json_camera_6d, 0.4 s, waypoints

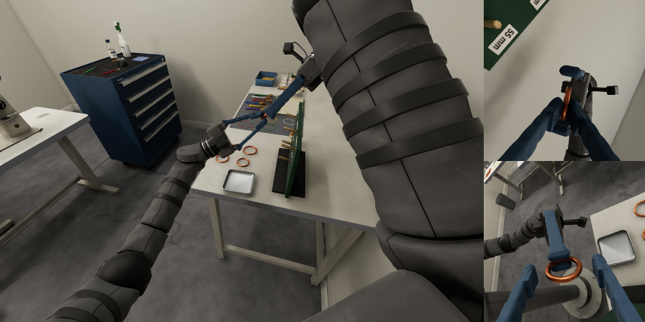R 89 -147 569, -67 69 26, 18 -19 96, 82. L 58 -127 572, 87 -47 -12, -48 -87 -7, 7. Camera 634, 0 -74 -67
{"right": {"position": [0.089, -0.147, 0.569], "rotation": [-0.717, -0.697, -0.001, 0.183, -0.190, 0.965], "gripper": 0.082}, "left": {"position": [0.058, -0.127, 0.572], "rotation": [0.070, -0.117, 0.991, -0.482, -0.873, -0.069], "gripper": 0.007}}

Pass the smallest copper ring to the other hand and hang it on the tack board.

{"right": {"position": [0.083, -0.141, 0.571], "rotation": [-0.717, -0.697, -0.001, 0.184, -0.190, 0.964], "gripper": 0.082}, "left": {"position": [0.059, -0.127, 0.572], "rotation": [0.070, -0.118, 0.991, -0.483, -0.873, -0.069], "gripper": 0.000}}
